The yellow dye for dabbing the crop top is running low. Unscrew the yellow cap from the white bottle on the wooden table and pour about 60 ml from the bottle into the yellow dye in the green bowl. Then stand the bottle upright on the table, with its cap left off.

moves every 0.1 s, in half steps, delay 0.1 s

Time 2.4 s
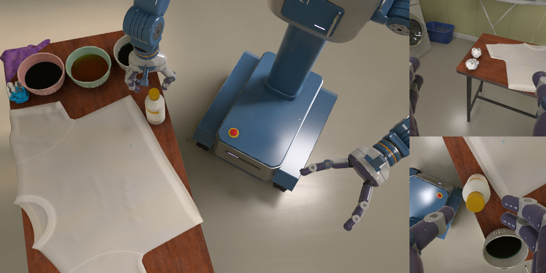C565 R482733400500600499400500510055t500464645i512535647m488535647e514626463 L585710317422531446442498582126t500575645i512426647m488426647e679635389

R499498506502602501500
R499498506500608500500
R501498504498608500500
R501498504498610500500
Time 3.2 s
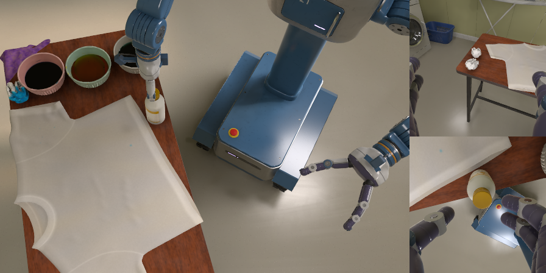C565 R482733400500600500505500600055t500463645i512536647m488536647e515626463 L585710317422531446442498582126t500575645i512426647m488426647e679635389

hold
hold
hold
hold
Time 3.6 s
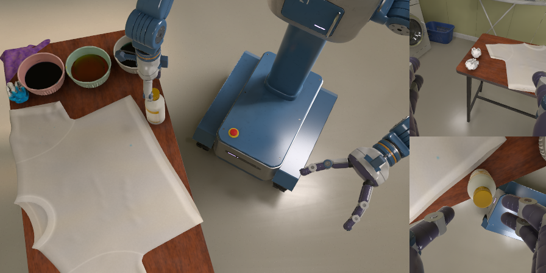C565 R482733400500600500509500600055t500463645i512536647m488536647e515626463 L585710317422531446442498582126t500575645i512426647m488426647e679635389

R499496506
R500496508
hold
R501498506
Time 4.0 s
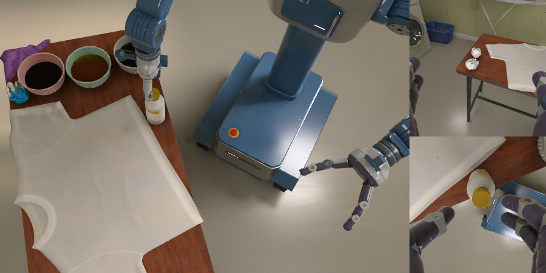C565 R482733401500600500509500600055t500463645i512536647m488536647e515626463 L585710317422531446442498582126t500575645i512426647m488426647e679635389

hold
hold
R502522508500498502500t500505500i500495500m500495500 L505502485496498499500t500495500i500506500m500506500
R505546511499496502500 L499506463491498498500t500488500i500512500m500512500
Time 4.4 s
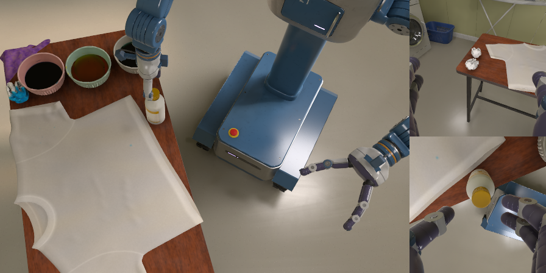C565 R482734401500600500508500600054t500464645i512535647m488535647e514627463 L585710316422530445442499582126t500574646i512427647m488427647e678635389

R504552509t500505500i500495500m500495500 L488514441485502497500t500488500i500512500m500512500
R501544506500498500500t500505500i500495500m500495500 L476518428481504496500t500490500i500511500m500511500
R501532504t500505500i500495500m500495500 L459524432481510496500t500493500i500509500m500509500
R501520506t500505500i500495500m500495500 L442530446481518496500t500494500i500504500m500504500
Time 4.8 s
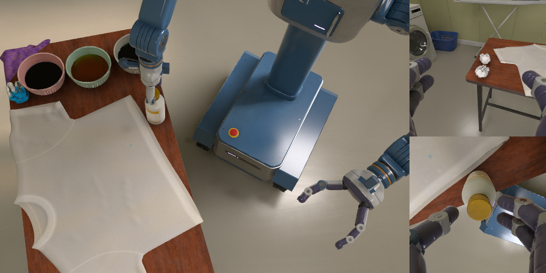C565 R482744401500600500506500600041t500470646i512529647m488529647e512630459 L579714301420526445446511583102t500560646i512442647m488442647e661638381

Rt500505500i500495500m500495500 L431534469483522498500t500495500i500504500m500504500
Rt500505500i500495500m500495500 L425538487488526501500t500498501i500506500m500506500
Rt500505500i500495500m500495500 L423540504492528500500t500501500i500502500m500502500
R501498504t500505500i500495500m500495500 L424542516494528501500t500499500
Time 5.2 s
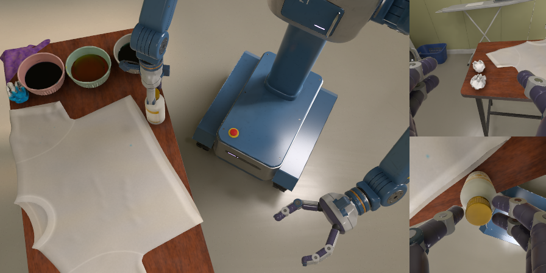C565 R482745402500600500506500600030t500476645i512523647m488523647e512630459 L562722297411522459463519591093t500557647i512447647m488447647e641648373

Rt500505500i500495500m500495500 L427542528496528501500t500488500i500509500m500509500
Rt500505500i500495500m500495500 L428544536498528500500t500498499i500499500m500499500
Rt500499500i500495500m500499500 L434542543500526502500t500494500i500505500m500505500
Rt500511496i500492497m500491497 L437542548502528501500t500505499i500495500m500495500
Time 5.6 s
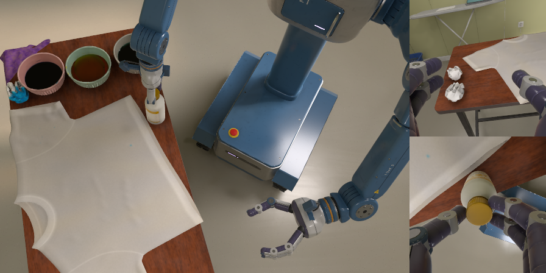C565 R482745402500600500506500600024t500479646i512520647m488521647e512630459 L546732304405521478482520596085t500552646i512449647m488449647e627659370

Rt500523489i500483493m500482493 L440540551502526501500
Rt500528486i500481491m500479491 L444542557505526503500
R499490504t500522490i500484494m500484494 L447542560507526502500
R500480502t500522490i500483493m500483493 L449540564506526501500
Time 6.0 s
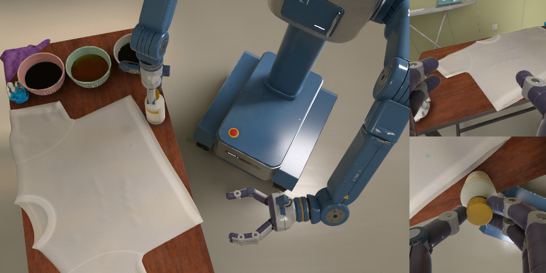C565 R482745402500600500506500600020t500481645i512518646m488519646e512630459 L533741315402520498501516599092t500555645i512446647m488446647e617669370

R506470492500504500500t500522490i500482493 L453538569506528501500
R511466479500506500500t500523490m500482493 L458536572507526502500
R521466452500508500500t500525488i500480492m500481492 L460536573509526502500
R530472429500510500500t500528487i500478491m500478492 L461534575509526502500
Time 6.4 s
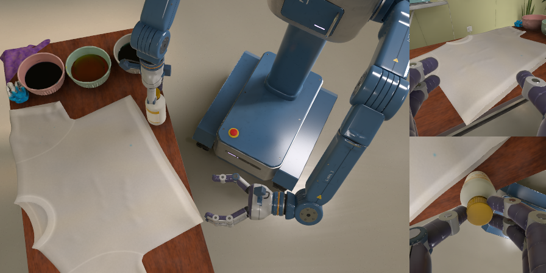C565 R484740398500600500509500600020t500481645i512518646m488519646e515629458 L524749329403520516518512598092t500555645i512446647m488446647e611677371

R536476417500508500500t500530485i500476490m500477490 L465532576509524502500
R537476415 L468532582509524502500
R537476415t500529485i500476489m500476490 L469528586511526502500
R537476421498498500500 L473526583511524502500
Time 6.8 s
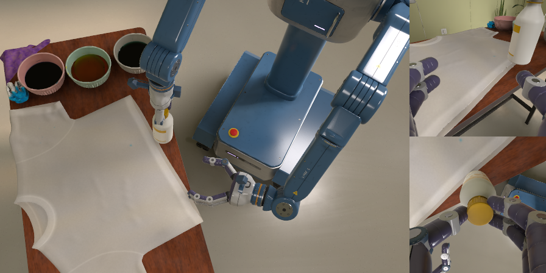C565 R491735377499600501514499599020t500482644i512519646m488519646e528634443 L515758347409517537538504592092t500555645i512446647m488446647e603689375

R532480435498496500500 L480520571509520502500
R524486455500494498500 L490510552507514502500
R513490478 L498502533502508501500
R505494497 L502496518
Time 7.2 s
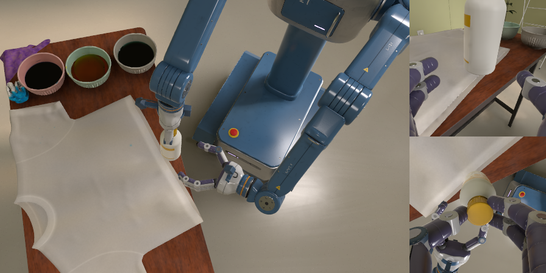C565 R496732366499600502511498599020t500482644i512519646m488519646e531639437 L511762357413514548548500588092t500555645i512446647m488446647e600695378

hold
R503496503498500500500 L504494507500500500500
hold
hold
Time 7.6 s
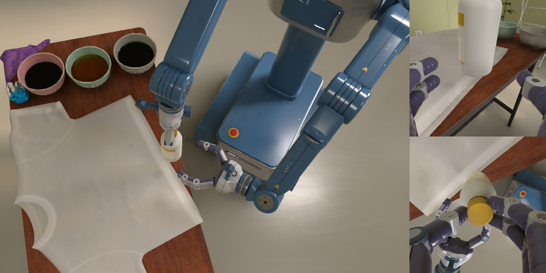C565 R496732366499600501511499599020t500482644i512519646m488519646e531639436 L511762357413514548549500587092t500555645i512446647m488446647e600695378

hold
L506494509
L493494514t500491500i500504500m500504500
L473492523498500500500
